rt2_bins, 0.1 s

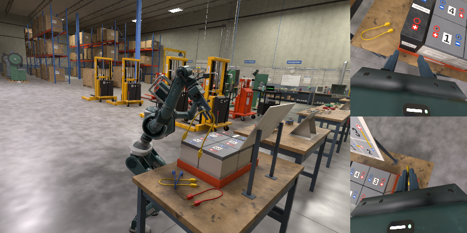R 421 -606 512, 63 -9 -77, -14 -99 0, 6. L 436 195 295, 60 -32 -73, -48 -88 -1, 50. Base. Camera 423 -1536 665, -16 96 -22, 98 18 7

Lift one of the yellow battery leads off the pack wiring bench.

0 128 132 126 128 128 128 255 128 128 128 128 128 128 138 128 128 128
